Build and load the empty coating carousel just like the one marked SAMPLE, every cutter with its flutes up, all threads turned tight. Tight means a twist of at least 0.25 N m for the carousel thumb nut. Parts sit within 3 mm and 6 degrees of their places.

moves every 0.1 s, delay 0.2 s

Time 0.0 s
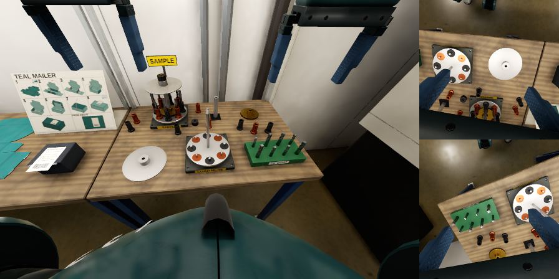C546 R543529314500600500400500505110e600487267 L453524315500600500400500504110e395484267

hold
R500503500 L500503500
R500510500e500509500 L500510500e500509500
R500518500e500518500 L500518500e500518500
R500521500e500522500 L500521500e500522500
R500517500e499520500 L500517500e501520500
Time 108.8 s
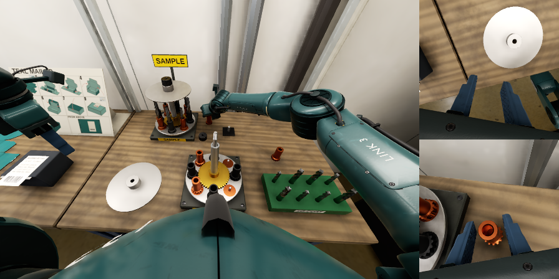C546 R497611399477574563594500534040e552545307 L408567304500600500584500446036e364532246

hold
hold
hold
R500499500500500500460
hold
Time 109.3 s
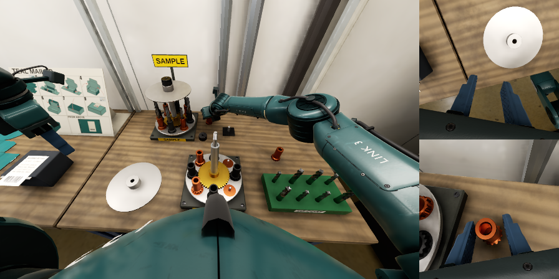C546 R497613398477574563594500534040e552546307 L408567304500600500584500446036e364532246

hold
hold
hold
hold
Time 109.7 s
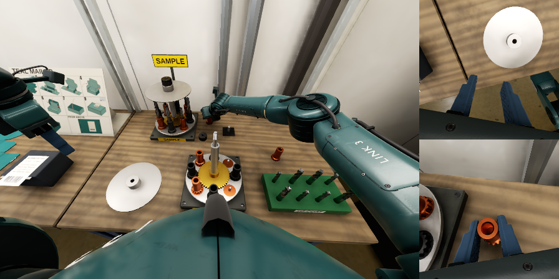C546 R497612398477574563594500534025e552546307 L408567304500600500584500446036e364532246

R501495496
R503485489500499500500
R506477477500497500500
R509476462500495500500
R511478452500493500500
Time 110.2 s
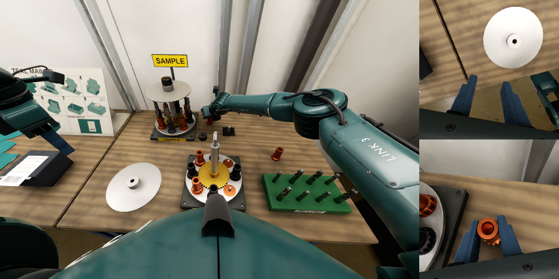C546 R498608395476574563594500535025e559538307 L408567304500600500584500446036e364532246

R511480449500492500500e541468489
R511482448500492500500e538474487
R511484448499491500500e536480485
R511485448499490500500e535484483
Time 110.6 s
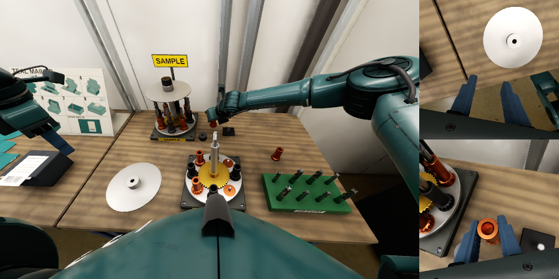C546 R503599374470574560589500545025e578525303 L408567304500600500584500446036e364532246

R511486448500490499500e534486481
R511486448500491500500e532488480
R511488447499492500500e529491480
R511493448499492500500e528495480
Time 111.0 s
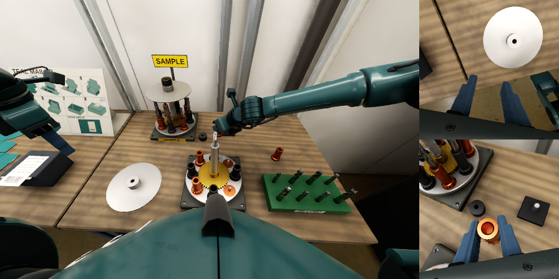C546 R508593351462574555582499557025e593518294 L408567304500600500584500446036e364532246

R511500451500492500500e524503482
R509507461500494500500e519508487
R505514478
R501514492500499500500
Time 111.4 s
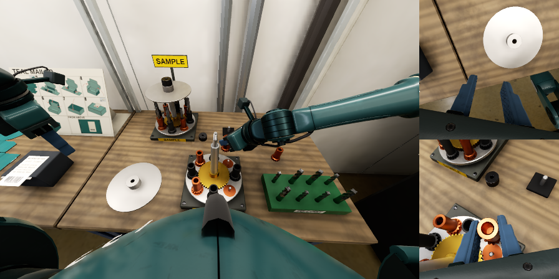C546 R512591329456574550575500566025e604519287 L408568304500600500584500446036e364533246

R500507497500499500500
hold
hold
hold
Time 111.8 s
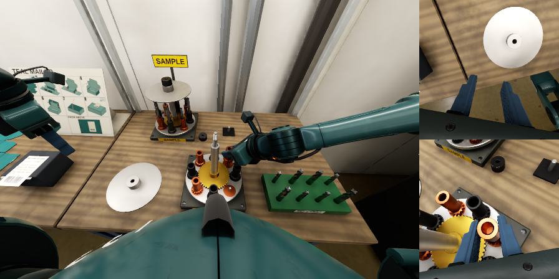C546 R513596325455574549574500567025e605523287 L408568304500600500584500446036e364533246

R500500501
R501502502
R502503501e505510498
R501504500e504513499
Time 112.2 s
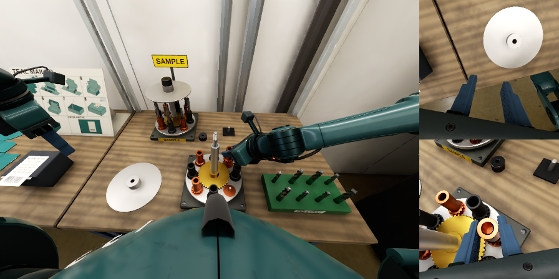C546 R513596325455574549574500567025e605523287 L408568304500600500584500446036e364533246

R500505500e503511500
R500504501e502507500
R501504500e501502500
R500505500
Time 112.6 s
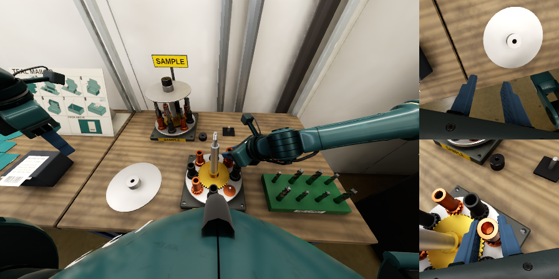C546 R514598326455574549574500568025e606528287 L408567304500600500584500446036e364533246

R500506500
R500504500
R500504500
R500504500
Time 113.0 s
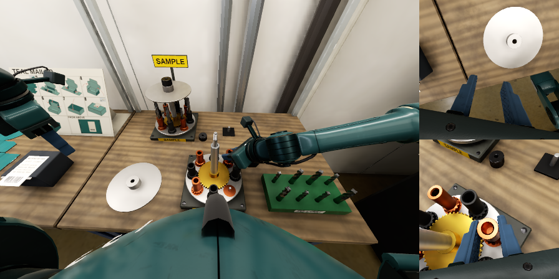C546 R514601326455575549574500567025e606529287 L408568304500600500584500446036e364533246

R500504500
R500504500
R500504500
hold
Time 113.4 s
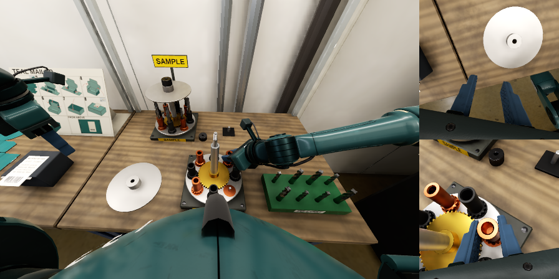C546 R514603326455574549574500567025e606531288 L408568304500600500584500446036e364533246

hold
R500500500500500500500
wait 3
R500500500500500500515
hold
hold
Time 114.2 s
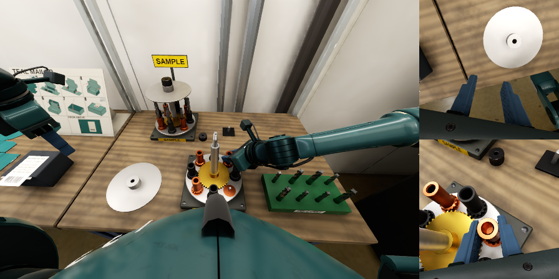C546 R514603326455574550574500568025e606532288 L408568304500600500584500446036e364533246

hold
hold
R500491500
R500479500
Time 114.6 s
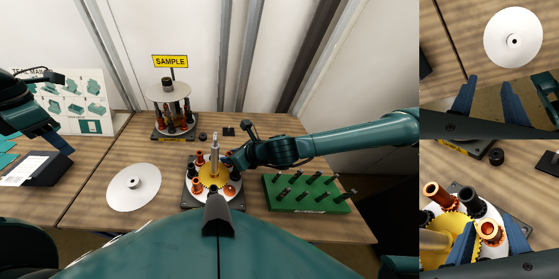C546 R514603326455574550574500568040e606532288 L408568304500600500584500446036e364533246

R503470500498498499500e502469492
R508465501496496497500
R520470504494493493500e505458480
R531480507492491490500e511476478
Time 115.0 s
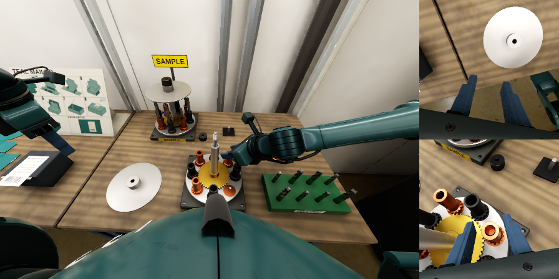C546 R515593326455576547572500569040e607520284 L408568304500600500584500446036e364533246

R538491509490489489500e513492482
R544502509489486487500
R546510508489484485500
R547515508489483483500
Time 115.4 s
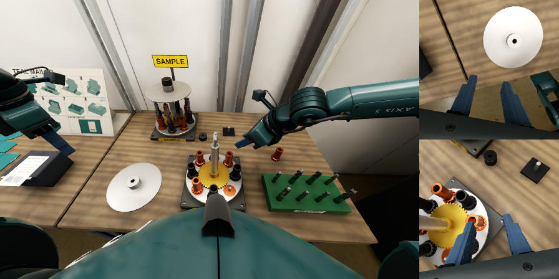C546 R529586329462587531562500579040e612514276 L408568304500600500584500446036e364533246

R547518509491484483500
R547520510492485482500
R545520510494486483500e496511509
R541521510496488485500e497512508
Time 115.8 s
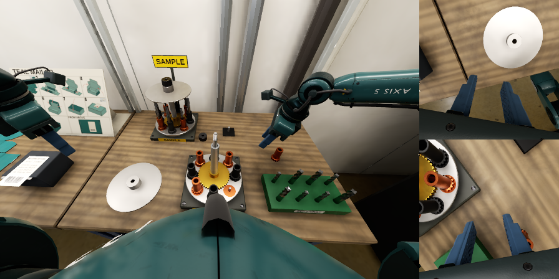C546 R550593333480598509541500591040e612517278 L408568304500600500584500446036e364533246

R533521508497491489500e496507507
R520518505498495493500e497507506
R509512503499498496500e500509503
R503505501
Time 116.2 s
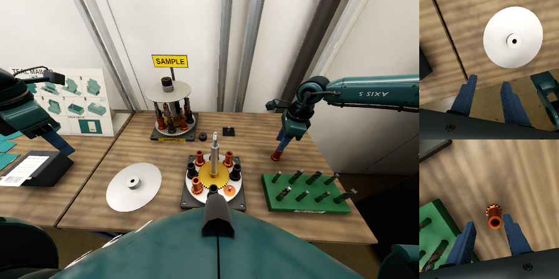C546 R567601336498600500525500597040e611521281 L408568304500600500584500446036e364533246

hold
R500500500501500500500
hold
hold
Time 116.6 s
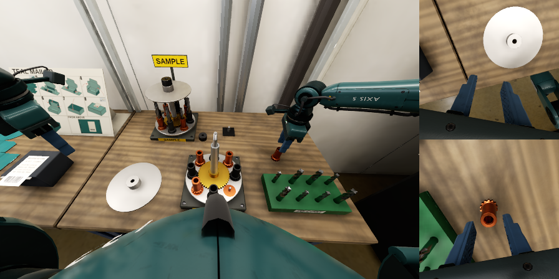C546 R568603337500600500524500597040e611522281 L408567304500600500584500446036e364533246

R500510500
R501519499
R501520499
R500516500500499500500
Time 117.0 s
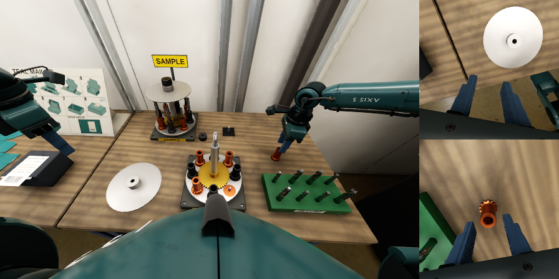C546 R568606337500600500524500597040e611524282 L408567304500600500584500446036e364533246

R500513500
R500511500
R500506500
R500502500
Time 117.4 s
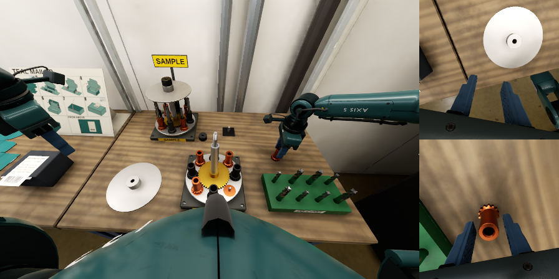C546 R568613337500600500523500597040e610527283 L408567304500600500584500446036e364533246

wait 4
R501500500
hold
hold
hold
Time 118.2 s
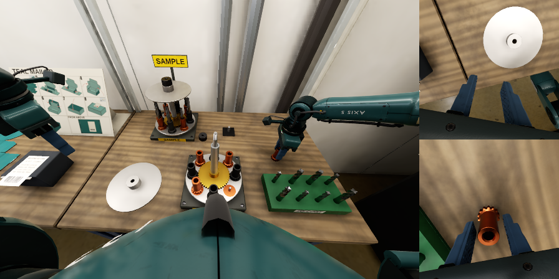C546 R569614337500600500523500597040e610527283 L408567304500600500584500446036e364533246

R500500500500500500460
hold
hold
hold
hold
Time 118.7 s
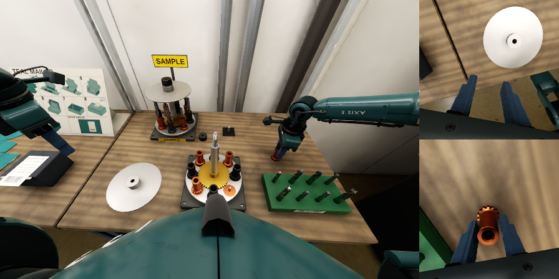C546 R569614337500600500523500597025e610527283 L408567304500600500584500446036e364533246

hold
R500493500500499500500
R499482499500497500500
R494471494500489500500
R487463486500477500500
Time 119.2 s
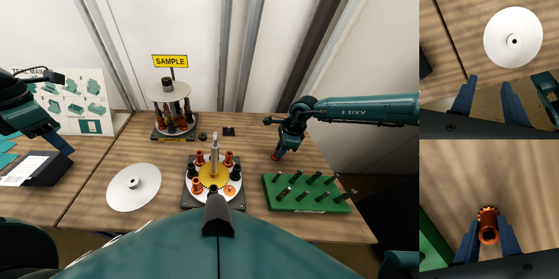C546 R569612336500600500522500598025e611526282 L408567304500600500584500446036e364533246

R480465478500469500500
R476475473500467500500
R474484472500466500500
R474490472499465500500
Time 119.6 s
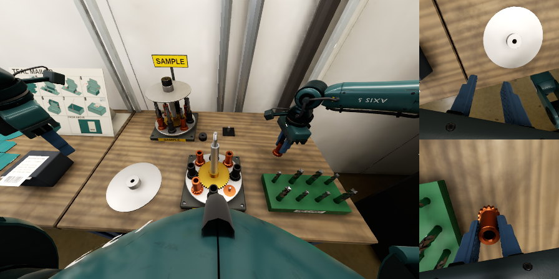C546 R562598329500600501485499599025e613520278 L408567304500600500584500446036e364533246

R474494471499465500500
R474497472500465500500e494495505
R473497472500465501500e491494507
R474498473499465500500e490495509
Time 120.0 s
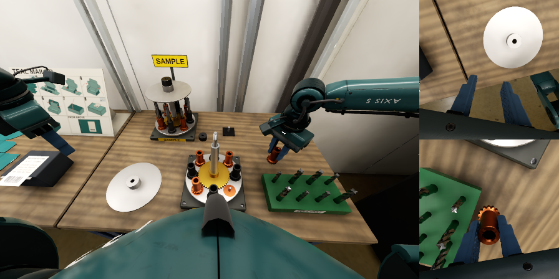C546 R550594317500600500437500577025e611519279 L408567304500600500584500446036e364532246

R473498474500465500500e487496512
R471498475500466500500e483496515
R467498476500466500500e479494518
R463498478499466500500e471495522
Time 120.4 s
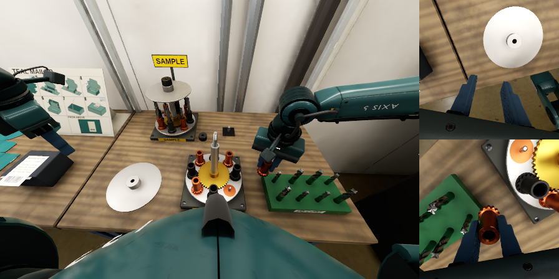C546 R538594305500600501406500533025e605517285 L408568304500600500584500446036e364533246

R461499485499467500500e466497524
R460502495500471501500e463500523
R467506500500479501500
R481510501500488500500
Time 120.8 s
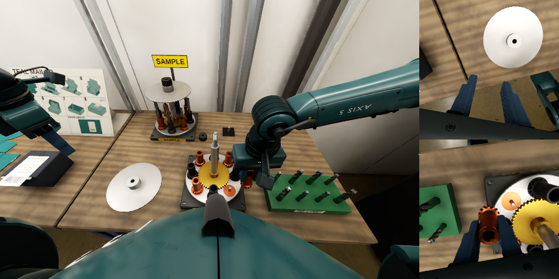C546 R521594297500600500402500482025e590515295 L408568304500600500584500446036e364533246

R493510501500495500500
R499505501
hold
hold
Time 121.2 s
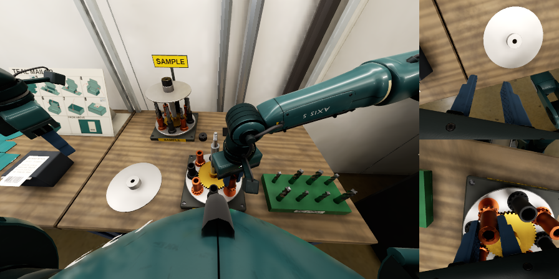C546 R514597297500600500406500466025e584518299 L408568304500600500584500446036e364533246

R500499500
R500500500
R501501499500500501500
R501502499
R501503499
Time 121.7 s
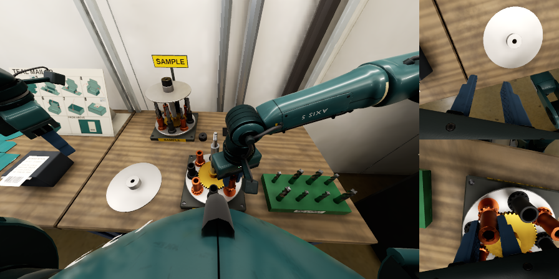C546 R514598297500600500406500466025e585518298 L408568304500600500584500446036e364533246

R500504499
R500504500
R500504500
R500504500
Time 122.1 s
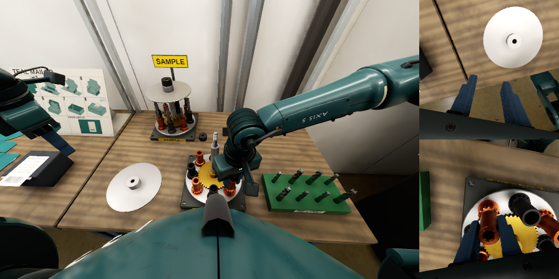C546 R514600297499600500406499466025e585519299 L408568304500600500584500446036e364533246

R500504500
R500504500
R500505500
R500505500
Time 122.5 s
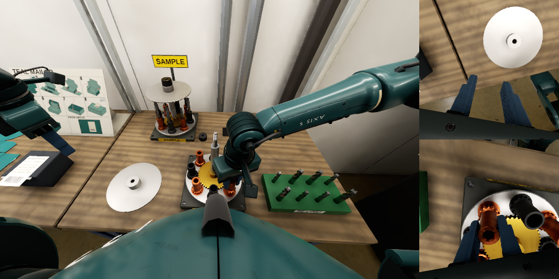C546 R514602297499600500406499466025e585520299 L408568304500600500584500446036e364533246

R500504500
R499504500
R499503500
R500501500
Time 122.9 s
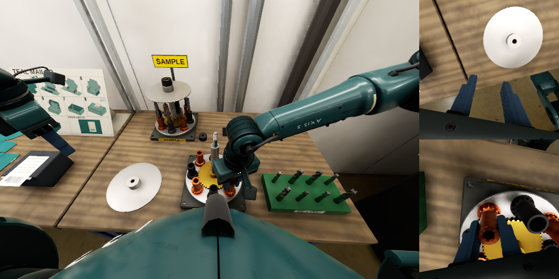C546 R514604297499600500406499466025e584522300 L408568304500600500584500446036e364533246

hold
hold
R500500500500500500511
hold
hold
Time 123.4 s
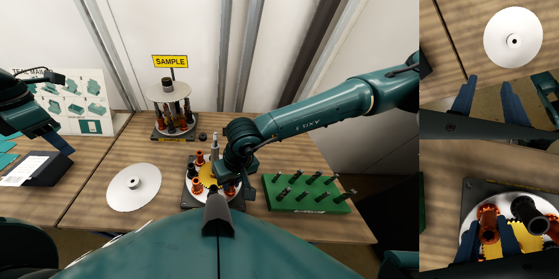C546 R514605297499600500406499466030e584522300 L408568304500600500584500446036e364533246

hold
R500493500
R500480500
R505472494500505500500
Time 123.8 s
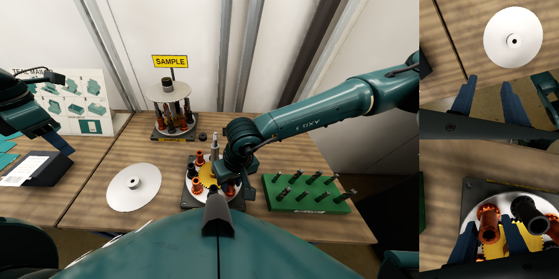C546 R514603297499600500406499466036e584521300 L408568304500600500584500446036e364533246

R512472484500515500500e514480487
R521480479500525500500e520482483
R528490480500532500500e527489480
R532498486499536499500e530497479
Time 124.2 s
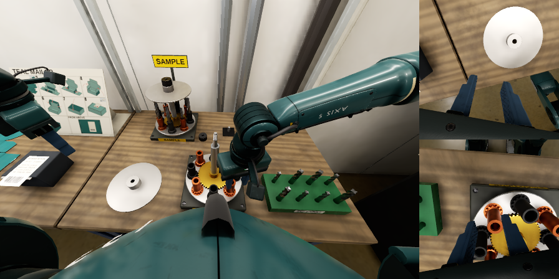C546 R519592292499600501401499487036e591514294 L408568304500600500584500446036e364533246

R533500494499538499500e532501477
R534500500499538500500e534503473
R534500503500537500500e533505471
R535500505500536499500e531507469
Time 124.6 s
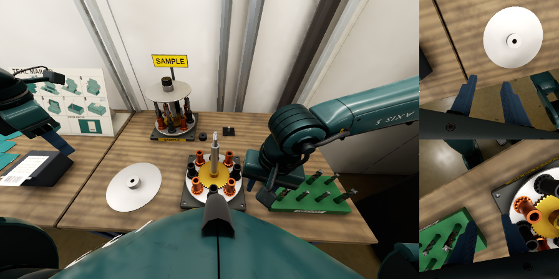C546 R534591288499600500410499543036e606513283 L408568304500600500584500446036e364533246

R535500506500534499500e530509467
R531500506500527500500e524511470
R525500505500517500500e519509475
R516500504500509499500
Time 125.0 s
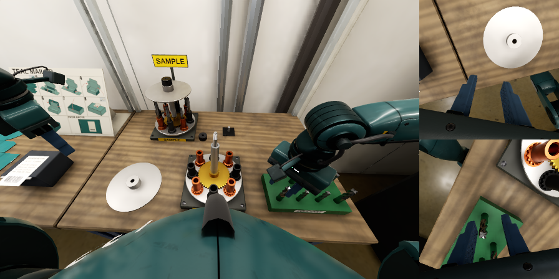C546 R549591290499600500442499581036e619518269 L408567304500600500584500446036e364533246

R506500502
hold
hold
hold
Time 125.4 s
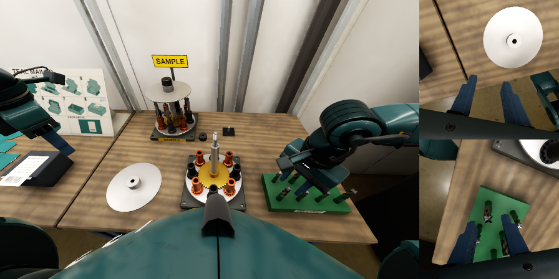C546 R553591291500600500449500586036e621519265 L408568304500600500584500446036e364533246

R500510499500499500494
R501519499
R501520500
R500516500
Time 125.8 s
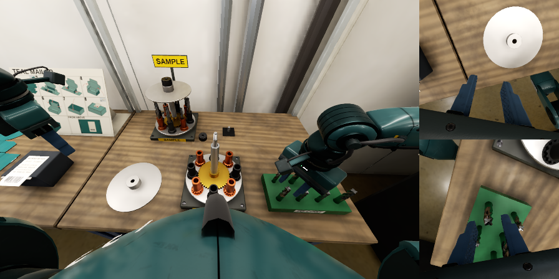C546 R553596291500600500448500585030e621521266 L408568304500600500584500446036e364533246

R500513500
R500510500
R500506500
hold
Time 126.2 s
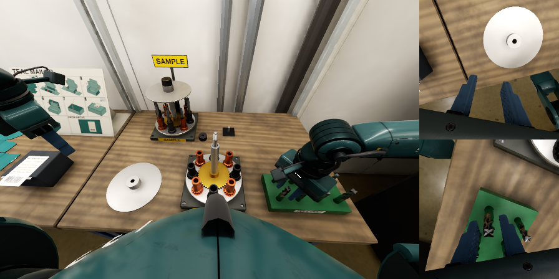C546 R553602291500600500448500585030e621523268 L408568304500600500584500446036e364533246

hold
hold
R500500500499500500470
hold
hold
